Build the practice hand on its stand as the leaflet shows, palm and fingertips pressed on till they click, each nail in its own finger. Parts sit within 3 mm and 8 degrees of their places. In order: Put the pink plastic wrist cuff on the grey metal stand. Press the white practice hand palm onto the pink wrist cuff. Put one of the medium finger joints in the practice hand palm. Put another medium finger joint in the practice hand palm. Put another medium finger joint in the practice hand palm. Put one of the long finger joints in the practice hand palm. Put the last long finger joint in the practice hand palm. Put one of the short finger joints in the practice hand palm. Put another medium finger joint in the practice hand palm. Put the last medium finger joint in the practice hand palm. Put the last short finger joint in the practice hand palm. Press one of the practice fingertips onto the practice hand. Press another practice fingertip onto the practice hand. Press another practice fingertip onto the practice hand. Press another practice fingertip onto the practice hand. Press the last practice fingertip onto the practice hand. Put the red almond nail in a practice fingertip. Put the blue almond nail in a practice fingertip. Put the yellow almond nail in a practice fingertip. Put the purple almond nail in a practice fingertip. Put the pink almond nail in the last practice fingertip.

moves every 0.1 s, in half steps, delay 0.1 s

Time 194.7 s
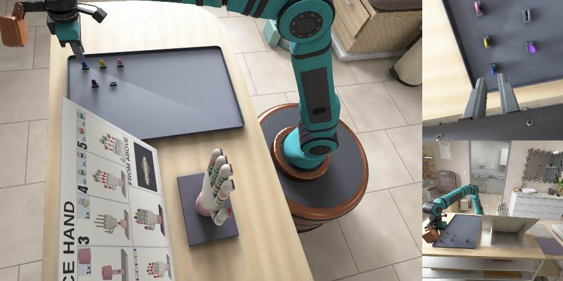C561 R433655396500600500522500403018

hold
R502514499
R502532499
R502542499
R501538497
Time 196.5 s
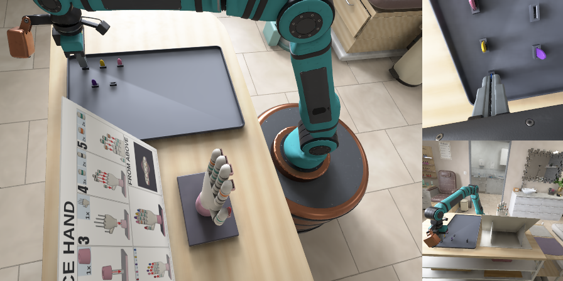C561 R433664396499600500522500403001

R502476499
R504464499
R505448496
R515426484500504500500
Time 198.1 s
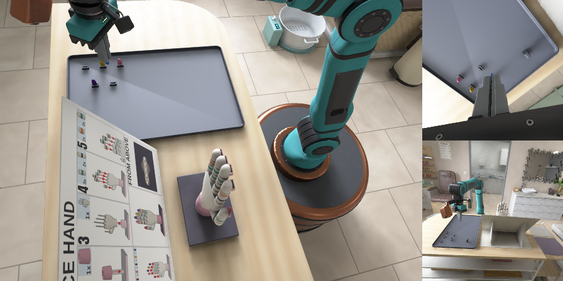C561 R462626368499600500463500407001

R576460424500546500500
R577460426500546500500
R575460427499546498500
R574460425498544501500
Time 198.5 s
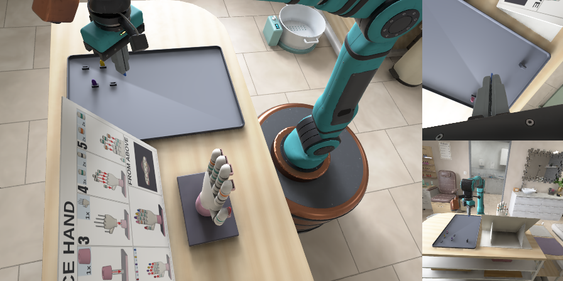C561 R476619353499600501437500423001

R575460427498544501500
R577460426500544500500
R577460426499546498500
R576462424499546498500
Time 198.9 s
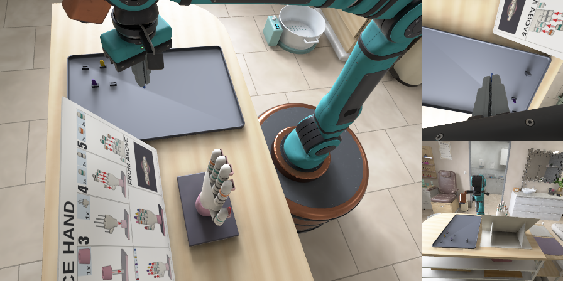C561 R487613342499600501420500440001

R574462425499546498500
R576462424500544500500
R578460423500544500500
R585462419499536498500
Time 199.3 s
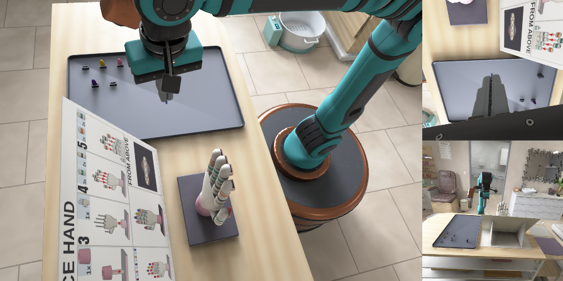C561 R501606328499600501406500467001

R588460415497528499500
R591464412497516499500
R589470413
R582480422
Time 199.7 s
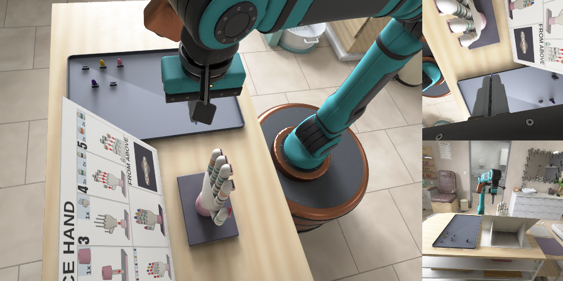C561 R515601315499600500402500479001

R567494434
R546508457
R525518476
hold
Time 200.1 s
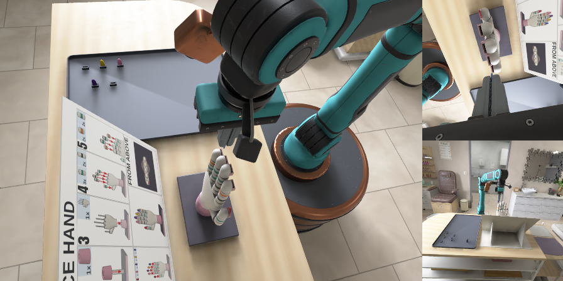C561 R525601304500600500402500479001

R504506499
R503500501500500500500
R503498503
hold
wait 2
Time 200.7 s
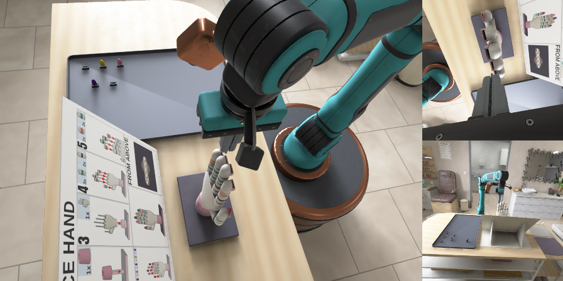C561 R526602304500600500402500479001

R501498504
R500498506
hold
hold
hold
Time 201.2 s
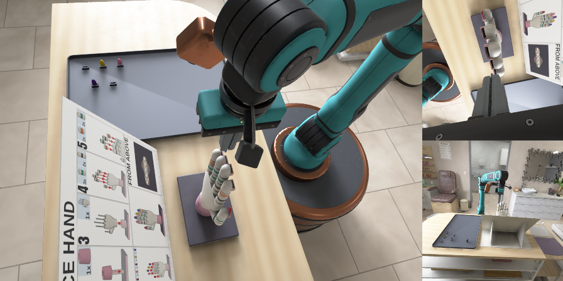C561 R526602304500600500402500479001

hold
R498500501
R494502500
R494506500
R496508500
R500510500
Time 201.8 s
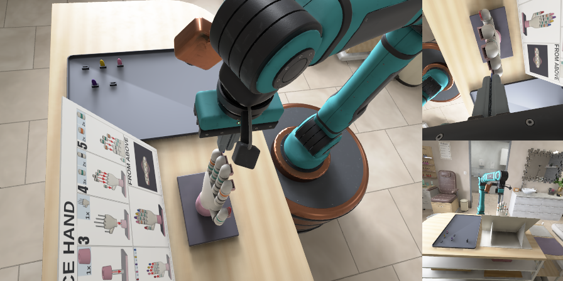C561 R525603304500600500402500479001

R503512501
R503512503
R503512503
hold
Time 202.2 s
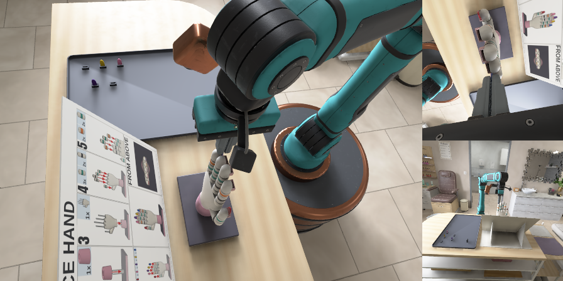C561 R525605304500600500402500479001

hold
hold
hold
R501498502500500500517
hold
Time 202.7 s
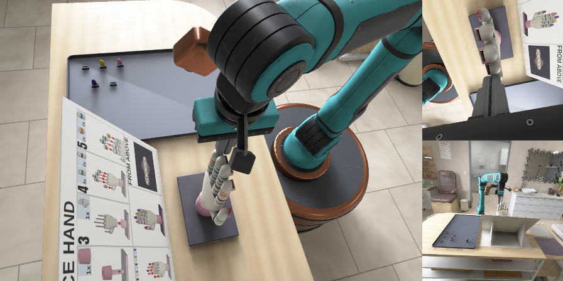C561 R525606304500600500402500479001

hold
hold
hold
R500486511
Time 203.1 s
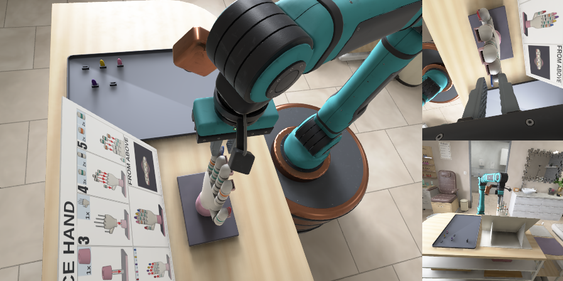C561 R524606304500600500402500479018

R498476522500498500500
R491472555500492500500
R483480584498484501500
R470494608498474501500
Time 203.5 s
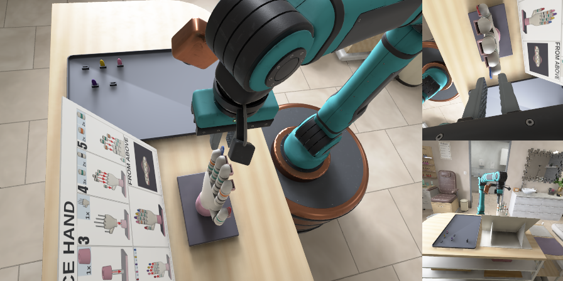C561 R524604307500600500403500478018

R459508612500464500500
R445522609501458502500
R437530603503454501500
R430536597501454502500
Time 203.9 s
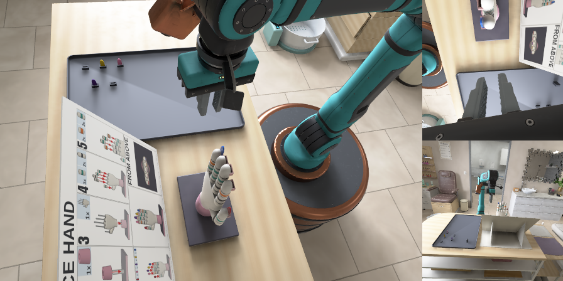C561 R516605327500600499410500457018

R429540594501454502500
R425542591501454502500
R425544589501454502500
R421544586503452501500
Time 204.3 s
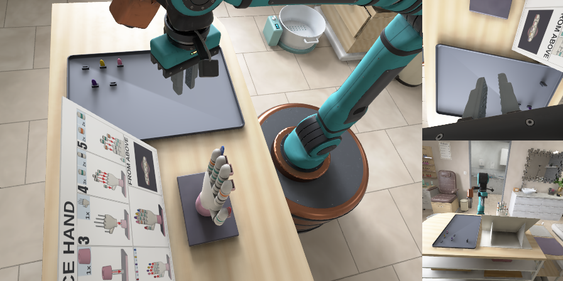C561 R503612343500600499425499434018

R421546584503452501500
R420548582501452502500
R422548581501454502500
R420548582501454502500
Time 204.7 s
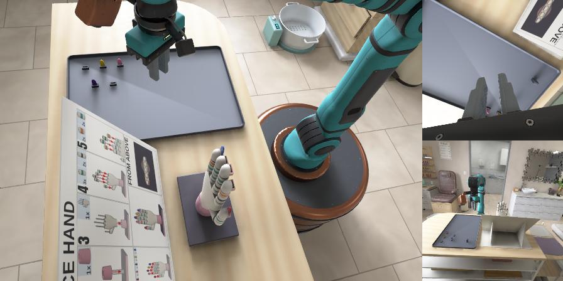C561 R491619355500600500443500417018

R420546582501454502500
R420548582500454500500
R421548579500454500500
R421550579501454502500
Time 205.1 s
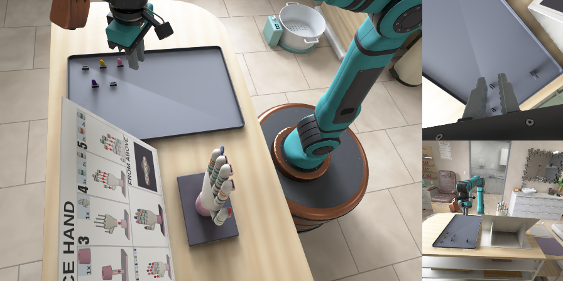C561 R477627369500600499468499405018

R421550579501454502500
R423552579501454502500
R424554576501454502500
R424558576501456502500
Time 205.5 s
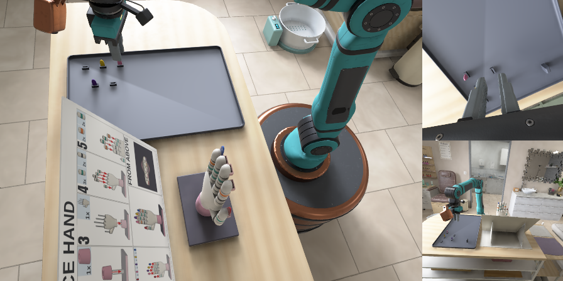C561 R461638384500600499499499400018

R426562575501462502500
R435562565500472500500
R448560554500484500500
R470550533
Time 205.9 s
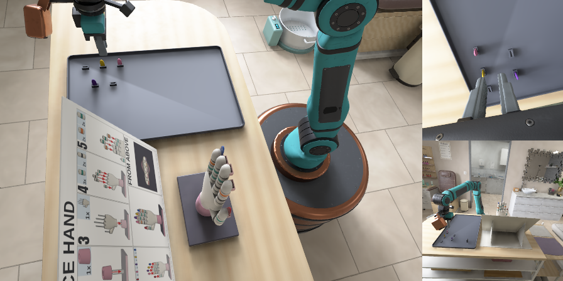C561 R450647395500600499519499402018

R485538516
R498520505
R502508499
hold
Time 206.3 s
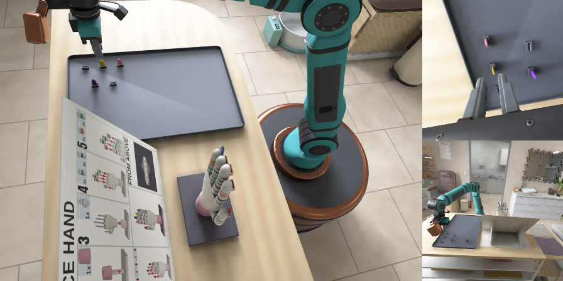C561 R445655399500600499522499402018

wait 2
R502498499
hold
R503498497
R502498495
hold
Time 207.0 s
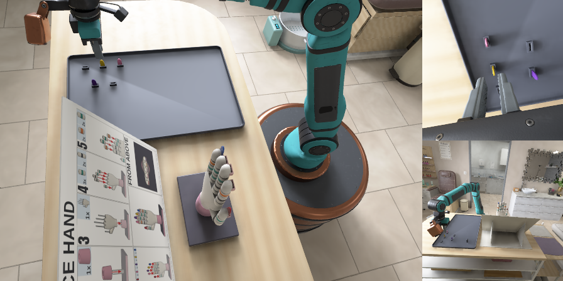C561 R445655399500600499522499402018

hold
hold
R502514499
R502530499503500501500
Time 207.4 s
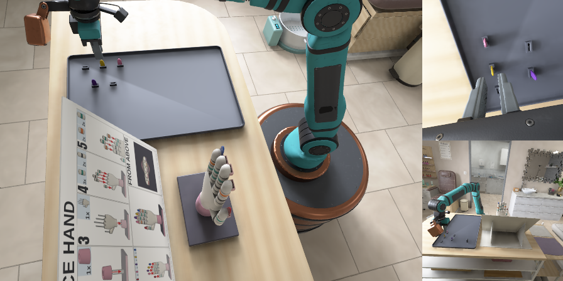C561 R445656399500600499522499402018

R502540499
R503536497
R504526499
R504518499
